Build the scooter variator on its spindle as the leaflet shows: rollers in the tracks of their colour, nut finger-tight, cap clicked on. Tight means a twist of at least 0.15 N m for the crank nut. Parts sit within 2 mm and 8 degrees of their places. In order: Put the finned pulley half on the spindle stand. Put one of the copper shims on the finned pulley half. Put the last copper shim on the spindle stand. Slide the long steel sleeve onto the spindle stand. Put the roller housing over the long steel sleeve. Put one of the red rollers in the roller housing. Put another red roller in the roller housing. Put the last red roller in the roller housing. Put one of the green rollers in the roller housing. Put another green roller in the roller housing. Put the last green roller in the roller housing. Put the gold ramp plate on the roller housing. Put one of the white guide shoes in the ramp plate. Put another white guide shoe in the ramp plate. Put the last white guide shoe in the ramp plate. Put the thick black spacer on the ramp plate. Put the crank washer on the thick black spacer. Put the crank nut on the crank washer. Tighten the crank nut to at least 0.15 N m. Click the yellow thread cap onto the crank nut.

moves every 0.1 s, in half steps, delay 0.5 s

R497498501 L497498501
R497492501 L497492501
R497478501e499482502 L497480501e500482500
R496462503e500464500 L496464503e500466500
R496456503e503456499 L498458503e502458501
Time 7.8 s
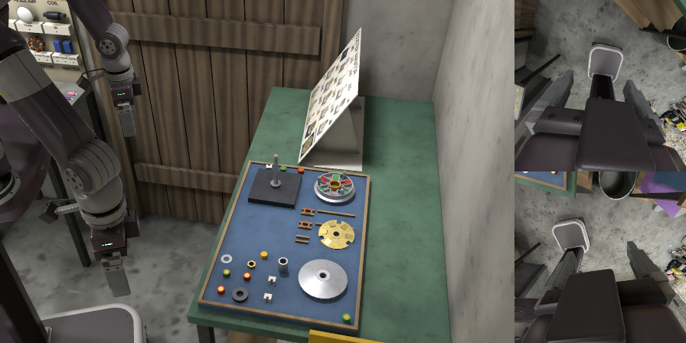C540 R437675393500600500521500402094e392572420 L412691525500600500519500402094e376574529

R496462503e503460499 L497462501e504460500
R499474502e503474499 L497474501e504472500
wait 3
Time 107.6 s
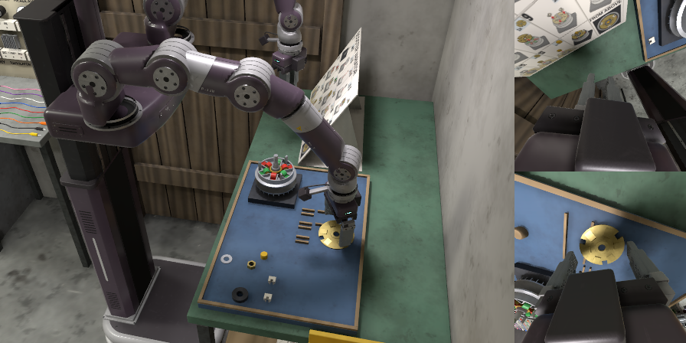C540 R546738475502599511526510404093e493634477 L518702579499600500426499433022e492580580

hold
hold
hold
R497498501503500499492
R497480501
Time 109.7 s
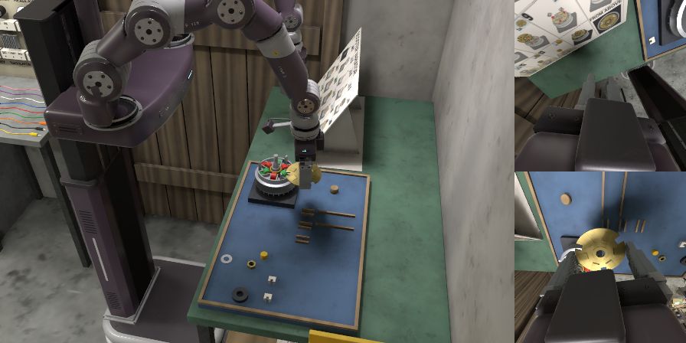C540 R523711501503600504497504400090e483596495 L518702579499600500426499433022e492580580

R496504503
hold
hold
hold
hold
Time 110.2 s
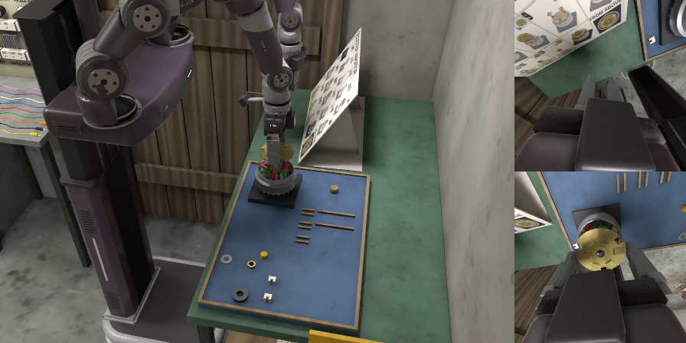C540 R508710518501600500479500402090e478591509 L518702579499600500426499433022e492580580

R497502498500502500500
R497506498
R498510499
R497512501
R496520500
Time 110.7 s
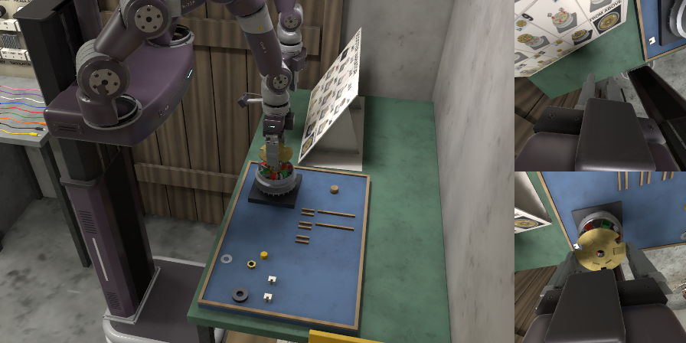C540 R508710519501600500479500402090e478591509 L518702579499600500426499433022e492580580

R494524499
R497520498
R497514498
R498508499
R498504499
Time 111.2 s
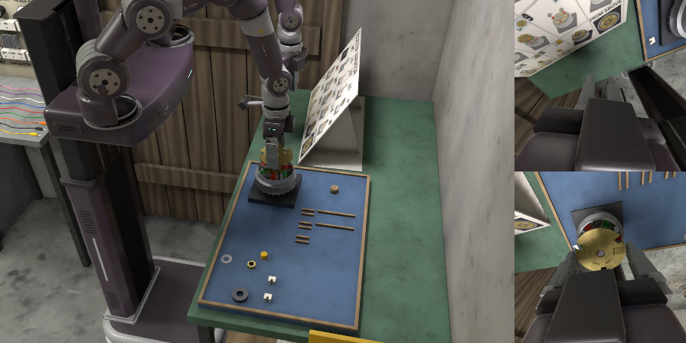C540 R508713519501600500478500402090e479593510 L518702579499600500426499433022e492580580

R501502498
R501502498
R498504499
R496506500
R496510500
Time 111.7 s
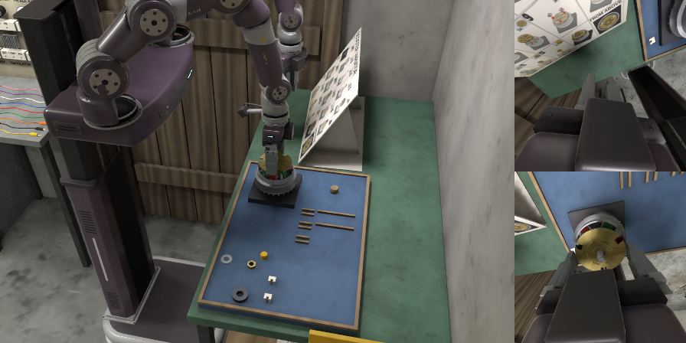C540 R507718519501600500478500402090e481597510 L518702579499600500426499433022e492580580

R498512499
hold
R497500498
hold
hold
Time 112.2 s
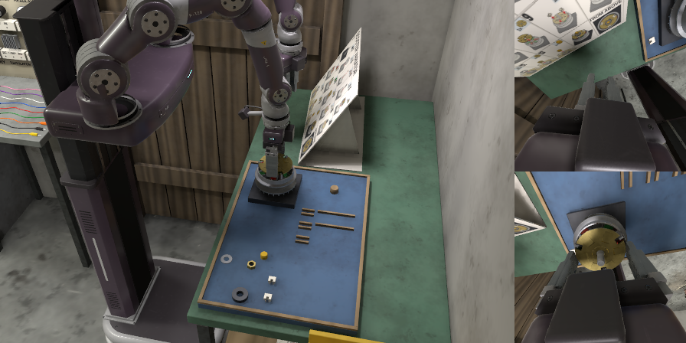C540 R508720519501600500478500402090e481599510 L518702579499600500426499433022e492580580

hold
hold
R497498501500500500510
hold
R498488499
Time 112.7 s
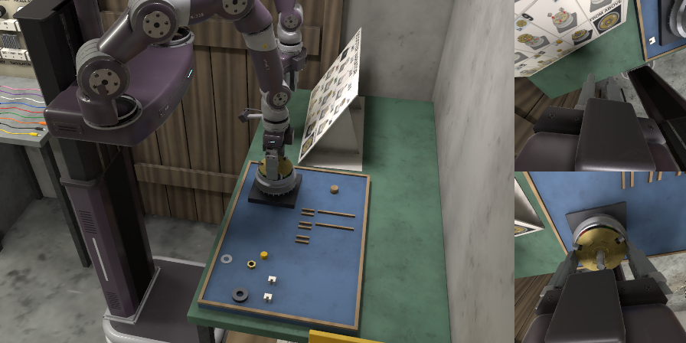C540 R508722518501600500478500402090e482600511 L518702579499600500426499433022e492580580

R497468498
R497450489500504500500
R498438471500514500500
R494446442500528500460
R492472408500544500460
R491492385500554500460
R490500378500558500473
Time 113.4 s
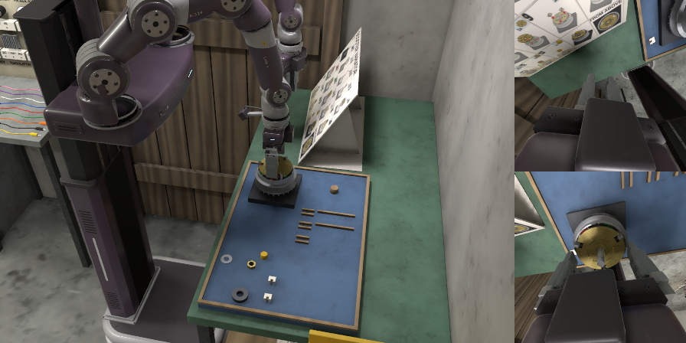C540 R508719519501600500478500402094e481598510 L518702579499600500426499433022e492580580

R489500380499558502500
R488500381499558502500
R489500380498560499500
R489500380498560499500
R489500380497558501500
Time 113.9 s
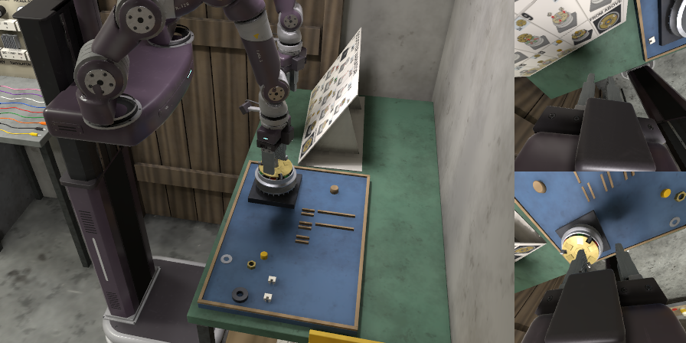C540 R506709500501600500450501413043e478588497 L518702579499600500426499433022e492580580

R489500380499558502500
R489500380497560501500
R489502380497560501500
R491512389497554501500
R492528408497544501500
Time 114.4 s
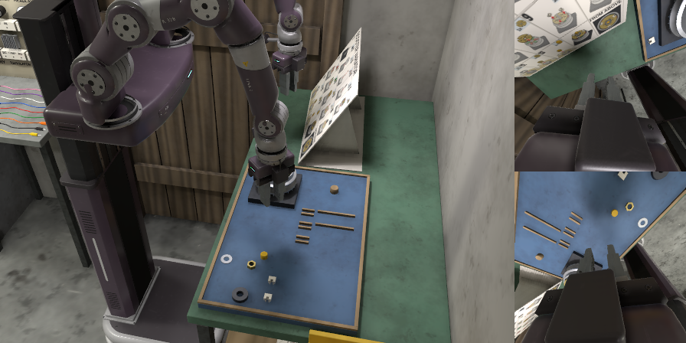C540 R504709468501600501412502452027e476588474 L518702579499600500426499433022e492580580

R493542434498532499500
R496554459498520499500
R498560478498512499500
R498564492
R497560498
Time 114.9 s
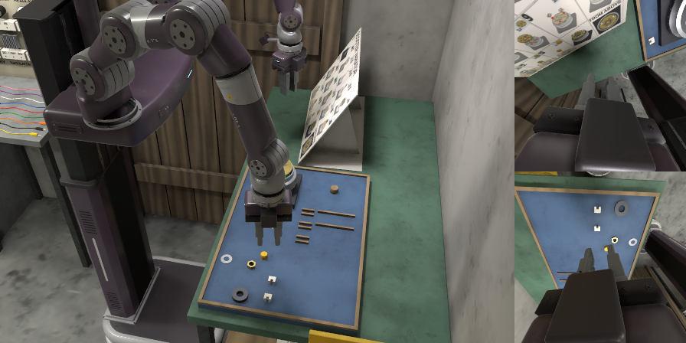C540 R502711434500600501400500507027e471596452 L518702579499600500426500433022e492580580

R497550501
R499534502
R499514502
hold
hold
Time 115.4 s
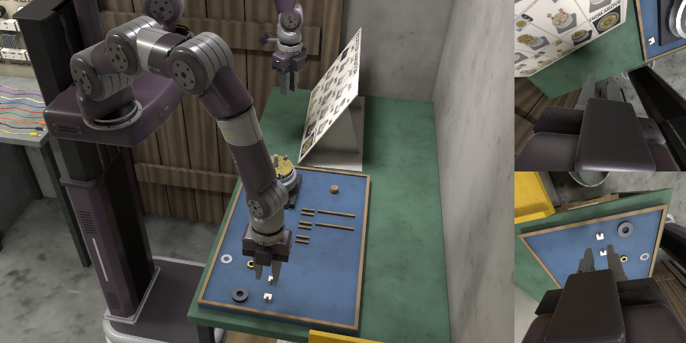C540 R501725426500600501402500521027e473607446 L518702579499600500426500433022e492580580

hold
hold
R499516502
R499534502499500502500
R499534502
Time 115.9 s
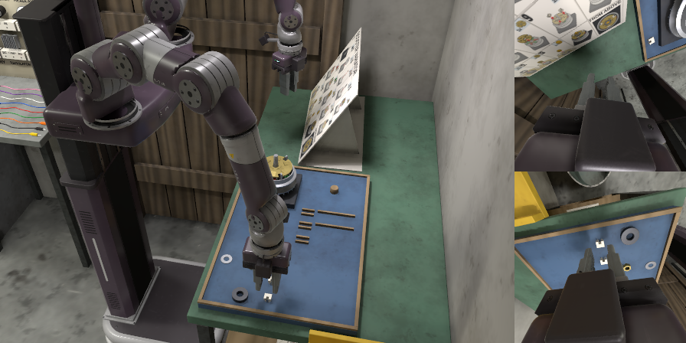C540 R501732426501600500402501521027e475614445 L518702579499600500426500433022e492580580

R500526500
R497522501
R497518501
R499508502
R499502502498500499482
hold
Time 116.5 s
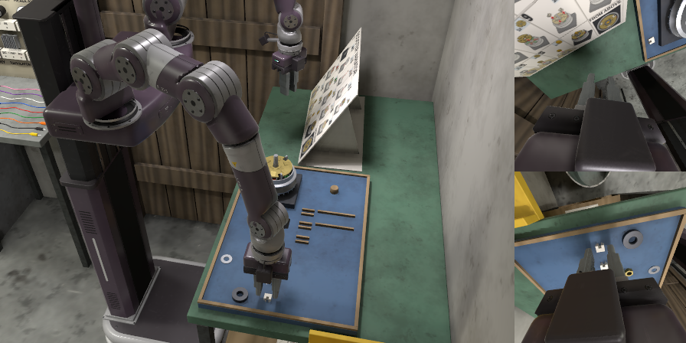C540 R501738426500600500402500521027e476619445 L518702579499600500426500433022e492580580

hold
hold
R497494501
R498478503
R499462511500498500500
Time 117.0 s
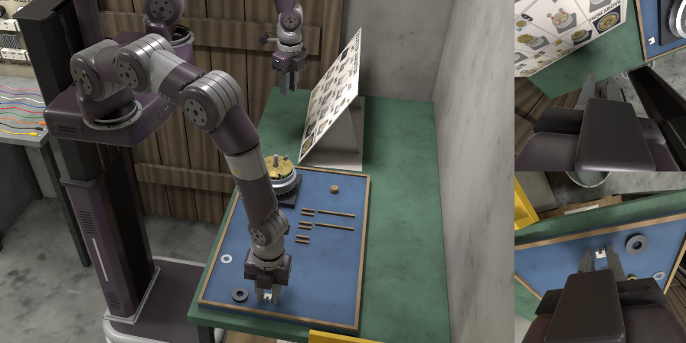C540 R501742426500600499402500521016e476623444 L518702579499600500426500433022e492580580

R502458545502492501500
R506462584502486501500
R510464604500482500500
R511466612500480500500
R510466613502480501500
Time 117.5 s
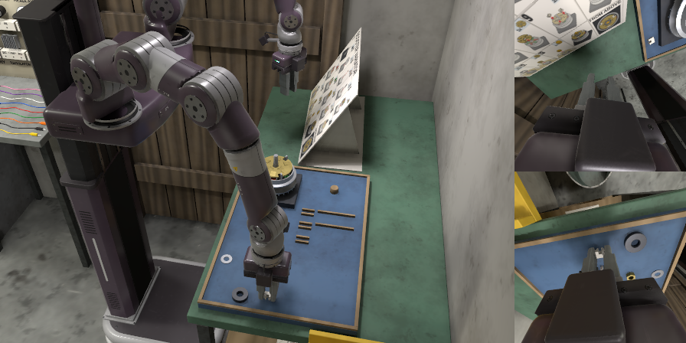C540 R501739426500600499402501521016e476621445 L518702579499600500426500433022e492580580

R508468612502480501500
R509468611502482501500
R509468611503482499500
R510468613503480499500
R510468613502480501500
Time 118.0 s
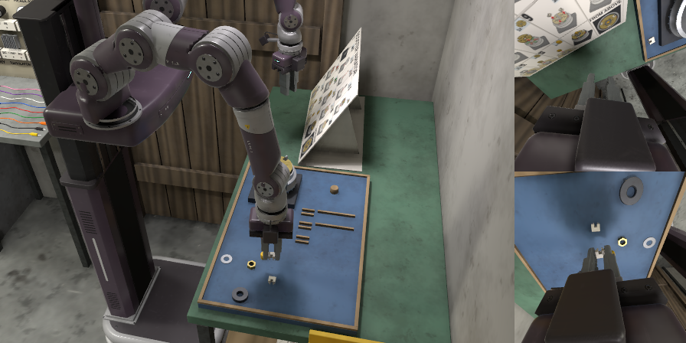C540 R504730450500600498400500506016e480609459 L518702579499600500426499433022e492580580

R508468612502480501500
R509468611502480501500
R509468603502482501500
R508474592503484499500
R506494563504490500500
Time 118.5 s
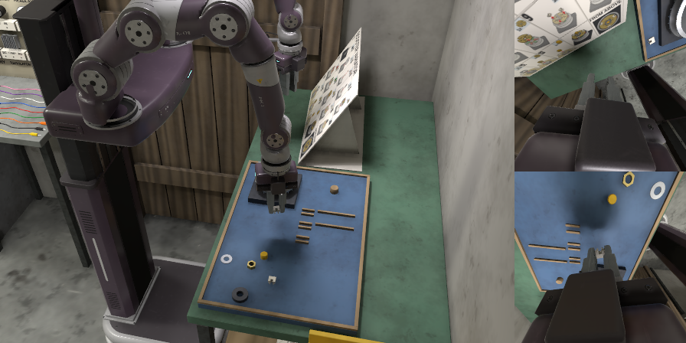C540 R507721480501600499401501488016e483600481 L518702579499600500426499433022e492580580

R503510531502494501500
R500510512
hold
hold
hold
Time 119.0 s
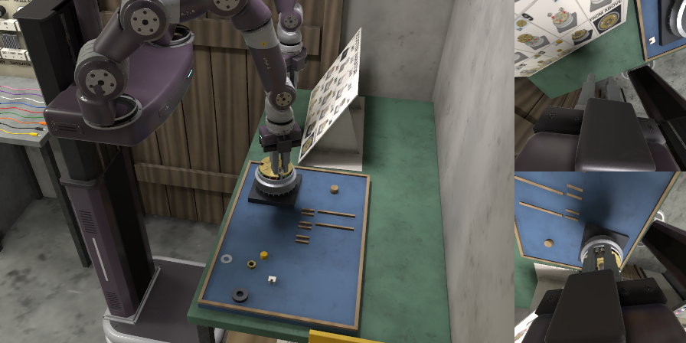C540 R510714507501600499404500472016e480594501 L518702579499600500426499433022e492580580

hold
R497504496503504499500
R497510496503506499500
R499512497
R498510499
R498508499
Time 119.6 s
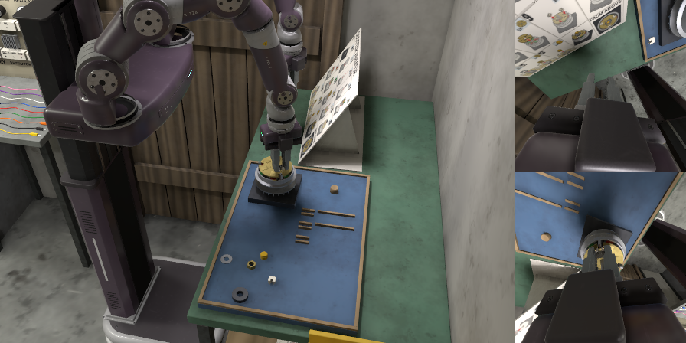C540 R510716510500600499404500470016e481596504 L518702579499600500426499433022e492580580

R496510500
R497512498
R498510499
R498504499
hold
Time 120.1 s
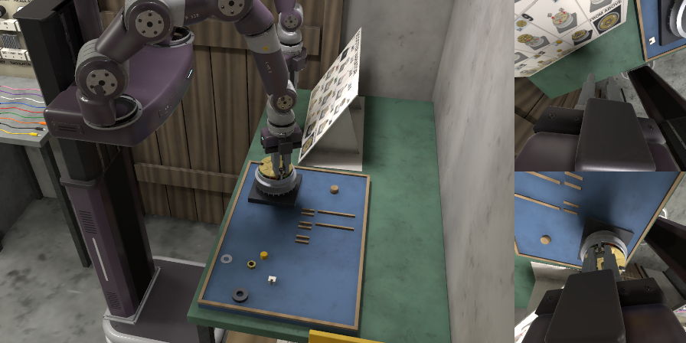C540 R511718509500600501404500473016e482598503 L518702579499600500426499433022e492580580

hold
hold
R498500499500502500510
R498500499500502500509
hold
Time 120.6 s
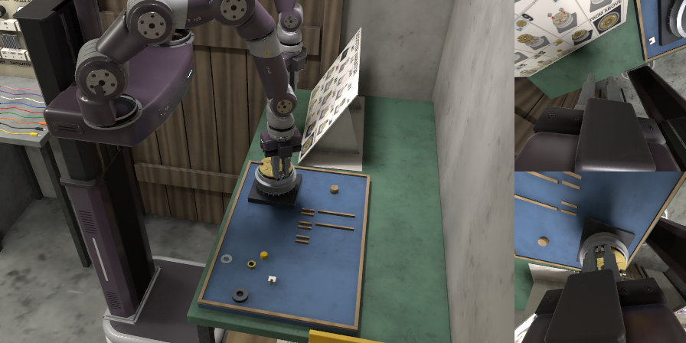C540 R511721509500600501404500473016e483600503 L518702579499600500426499433022e492580580

hold
R497490494
R496476486500502500500
R494474458500508500500
R489488416500516500500
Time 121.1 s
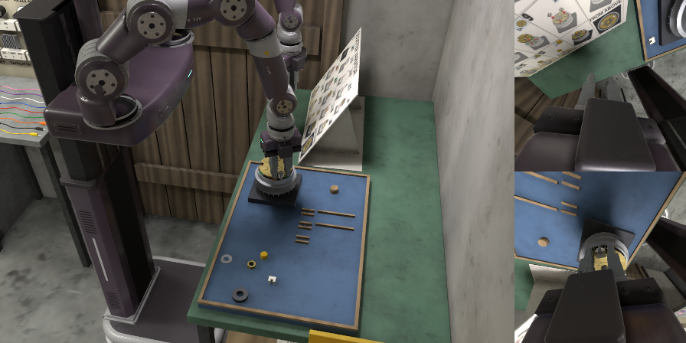C540 R511721509500600500404500474025e483600503 L518702579499600500426499433022e492580580

R489500388500522500500e510494421 Le498500499
R487504376500524500500
R488504374500524500500
R487502376498524499500
R485502375497524501500
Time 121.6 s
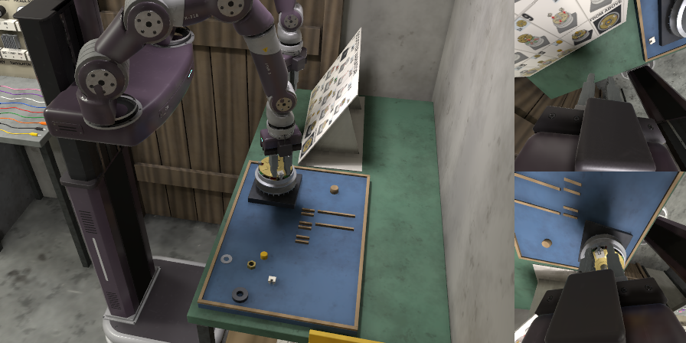C540 R510718505500600500403500476025e482597500 L518702579499600500426499433022e492580580

R485502375497524501500
R488508379497524501500
R489516384498522499500
R491528406498518499500
R493544439497512501500
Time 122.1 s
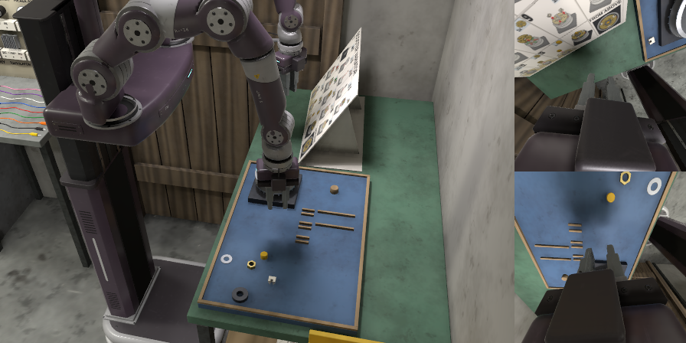C540 R507718470501600501400501500025e481597472 L518702579499600500426499433022e491580580

R495552468497508501500
R496550486
R497534496
R499514502
R499502502
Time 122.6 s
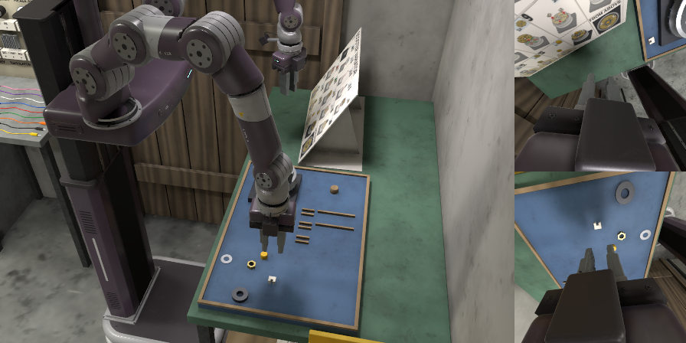C540 R504722443501600502402500518025e477602456 L518702579499600500426499433022e491580580

hold
hold
R499514502498500499500
R499530502498498499500
R499534502
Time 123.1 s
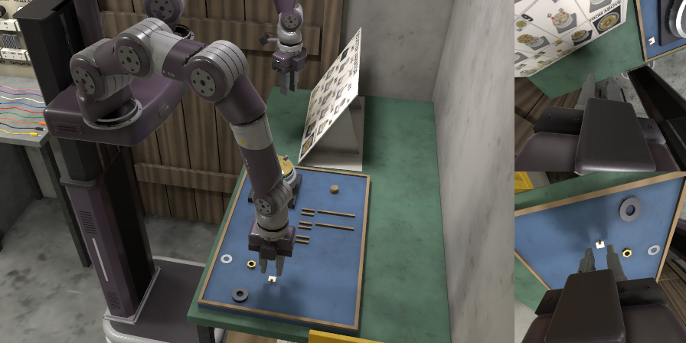C540 R504733438500600501402500521025e479612452 L518702579499600500426499433022e491580580

R499526502
R497520501
R497516501
R497510501
R499502502498500499484
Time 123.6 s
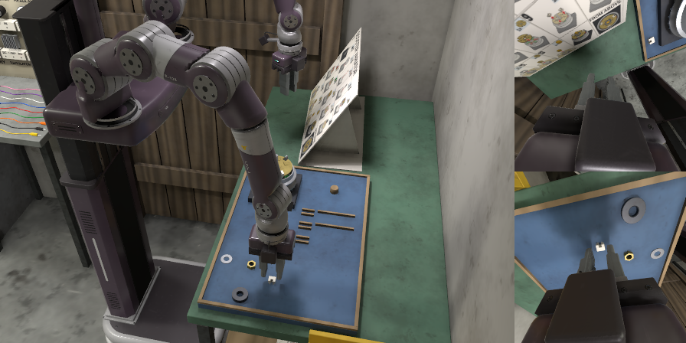C540 R504737438500600500402500520025e479615452 L518702579499600500426499433022e491580580

hold
hold
hold
R497494501
R497476501
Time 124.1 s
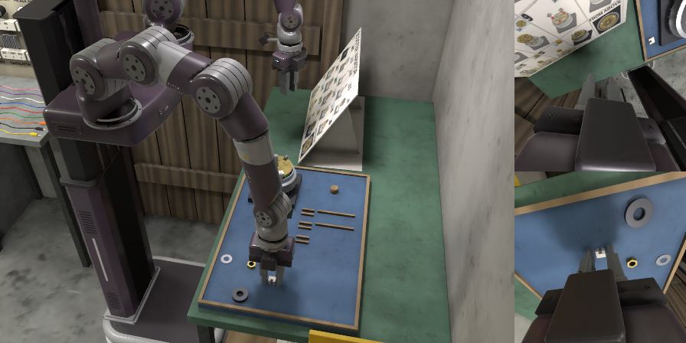C540 R504742438501600499402501520016e480621452 L518702579499600500426500433022e491580580

R497454501
R497430501
R499414502
R499408502
R498408503502498501500
R500410516502486501500
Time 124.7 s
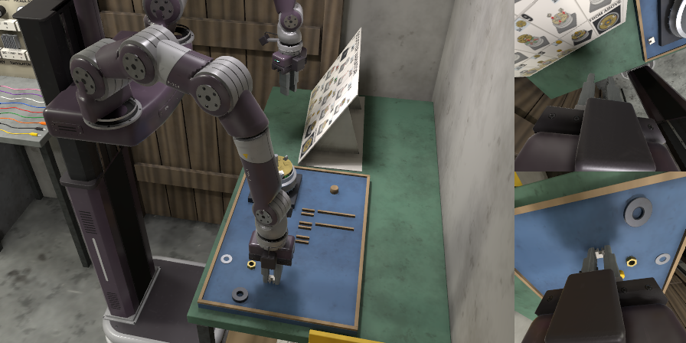C540 R504740438501600499402501520016e480619452 L518702579499600500426499433022e491580580

R503418531502472501500
R504438555501454503500
R506458575501438503500
R510478585500430500500
R509492587500426500500
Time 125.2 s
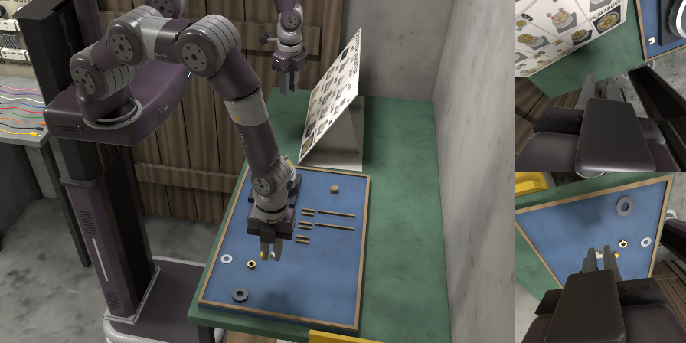C540 R504718439502600499402502520016e475600455 L518702579499600500426499433022e491580580

R507498586502426501500
R509500587502426501500
R509500587502424501500
R508500589502424501500
R506498588500426500500
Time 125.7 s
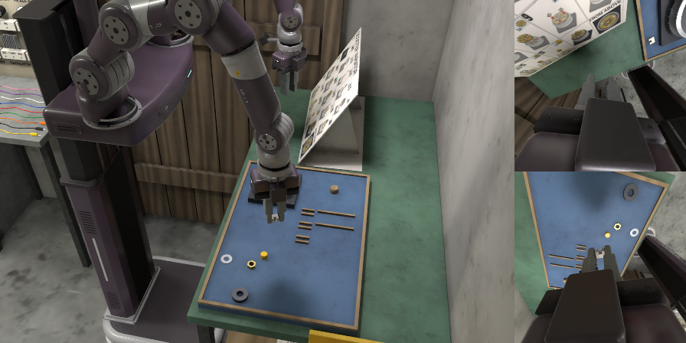C540 R506704454501600499403501474016e473587467 L518702579499600500426499433022e491580580

R507498586500426500500
R509500587502426501500
R509500587502426501500
R509500587503424499500
R509500587503424499500
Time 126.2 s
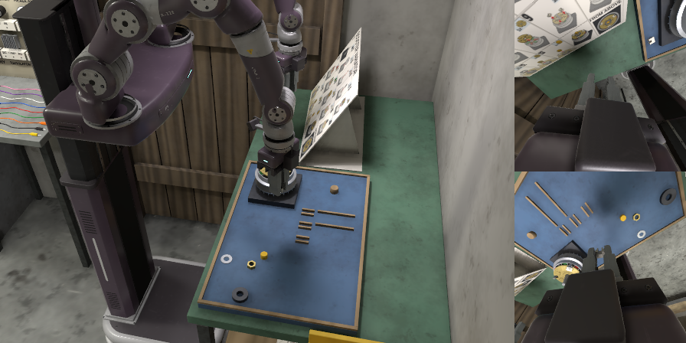C540 R508704477501600499442500418016e475586482 L518702579499600500426500433022e491580580

R507500586502426501500
R508500585500428500500
R507508577500434500500
R505520565502444501500
R504532546503460499500
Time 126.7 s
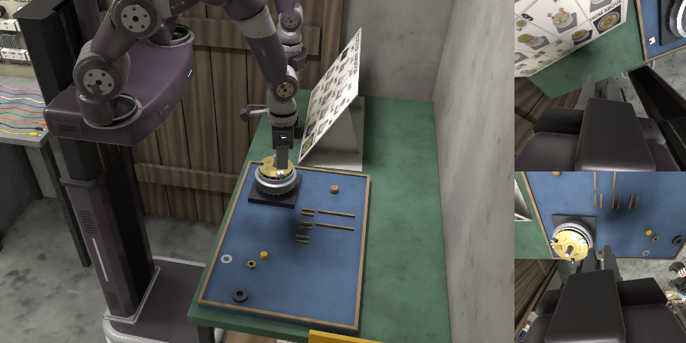C540 R511704500501600499508499400016e476586497 L518702579499600500426499433022e491580580

R502540529503474499500
R499542513501486498500
R498536503
R497520501
hold
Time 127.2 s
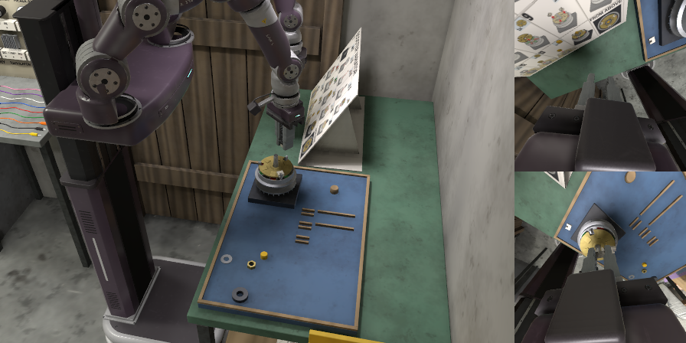C540 R514707523500600499567499426016e478593511 L518702579499600500426499433022e491580580

hold
hold
hold
hold
hold
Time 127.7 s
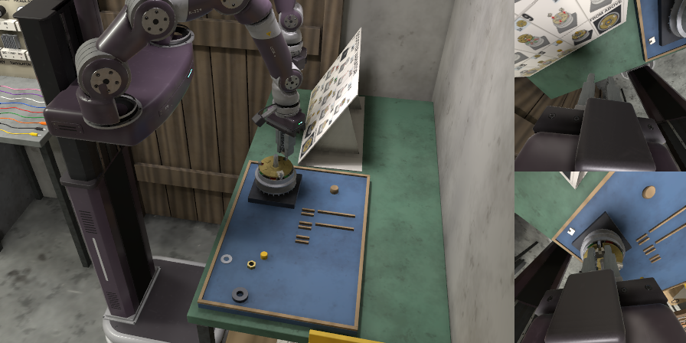C540 R514716526501600500573499432016e480599514 L518702579499600500426499433022e491580580

R497500496
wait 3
R497502501502498501500
R499508502
R500510500503500499500
R498510499
R497510498
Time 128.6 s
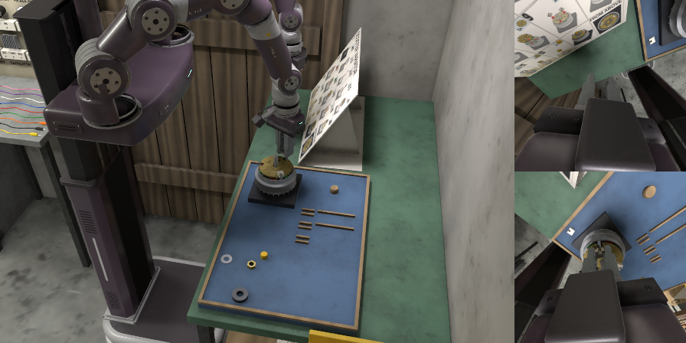C540 R514716525501600500573499432016e480599513 L518702579499600500426499433022e491580580

R498510499
R498510499
R498508499
R498504499
hold
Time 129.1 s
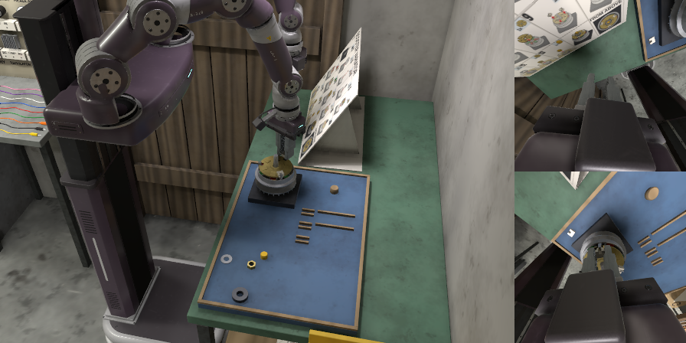C540 R514718526501600501574500433016e481601513 L518702579499600500426499433022e491580580

hold
R498500499500500500510
R498500499500500500509
hold
hold
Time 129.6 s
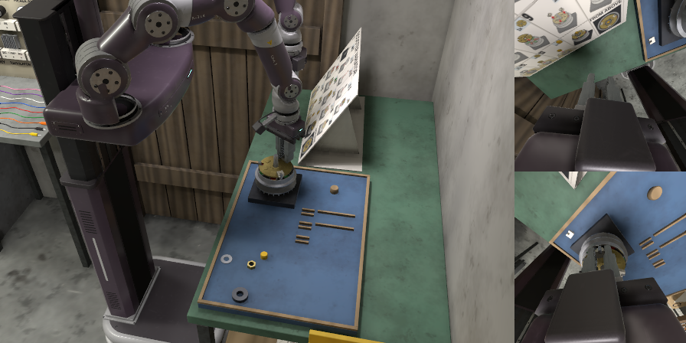C540 R514721526501600501574500433016e482603514 L518702579499600500426499433022e491580580

R496486500
R495468502500496500500
R487462516500480500500
R474472538500456500500
R463488555498438499500
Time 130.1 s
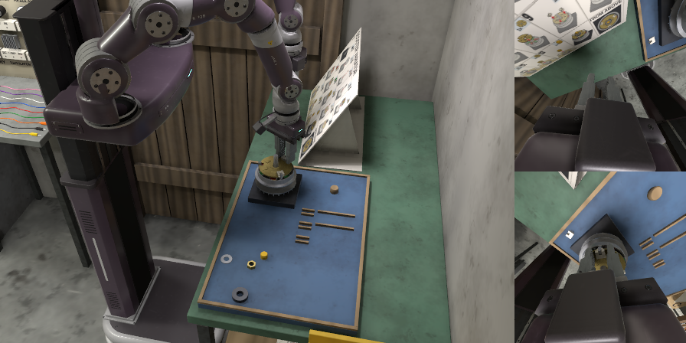C540 R514721526501600501574500433025e482603514 L518702579499600500426499433022e491580580

R460500560498432499500
R464516556500440500500
R470536541502452501500
R480550523502468501500
R490560510500486500500
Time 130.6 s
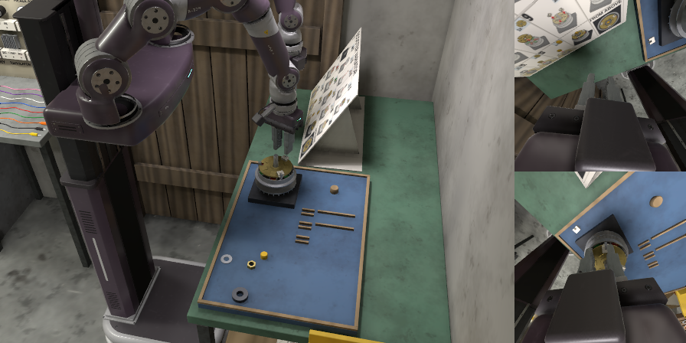C540 R512715530501600501584500446025e479598516 L518702579499600500426499433022e491580580

R495558504500496500500
R496548500
R497532498
R497514498
hold
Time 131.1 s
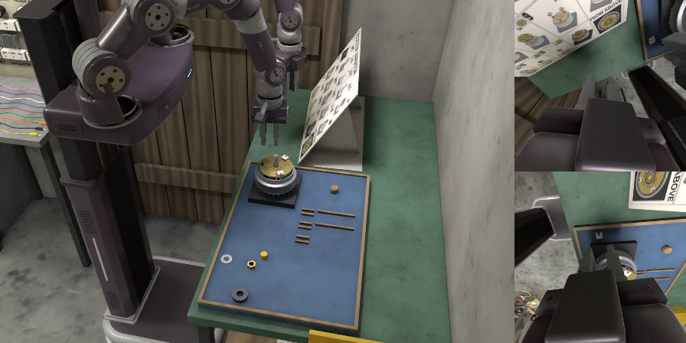C540 R504721543500600500600500492025e476603526 L518702579499600500426499433022e491580580

hold
R501516498e511514504 Le500502500
R501532498
R499534497
R497528498
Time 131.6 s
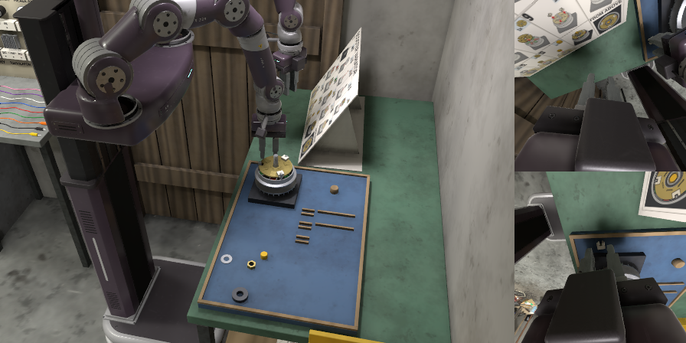C540 R503733543500600500600500494025e478613528 L518702579499600500426499433022e491580580

R497522498
R497516498 L497498498
R498510499
R498502499501500498484
hold
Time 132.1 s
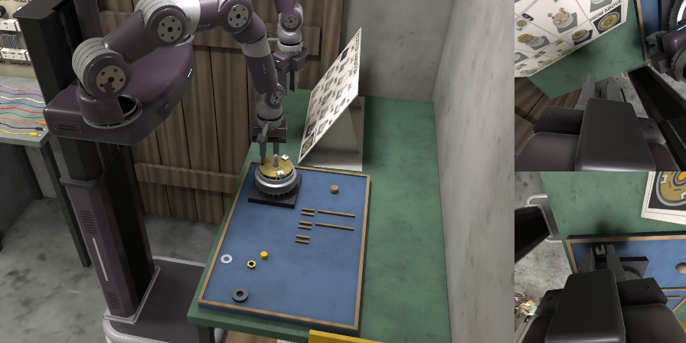C540 R504738543500600500600500494025e480617529 L518702579499600500426499433022e491580580

hold
hold
R498494499
R498476499
R498454499
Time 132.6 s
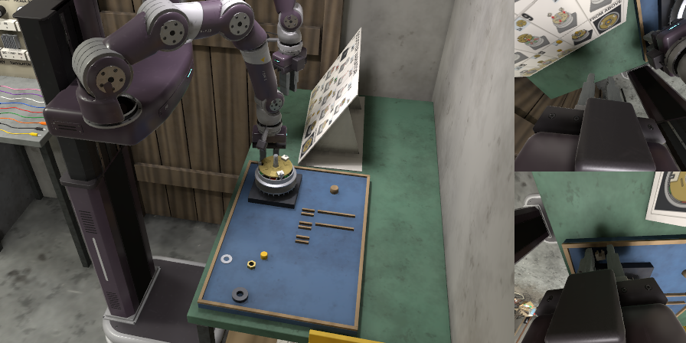C540 R504742543500600500600500494018e481621529 L518702579499600500426499433022e491580580

R497430496500498500500
R495414493500492500500
R492416482499472502500
R491426472499450502500
R488444464499436502500
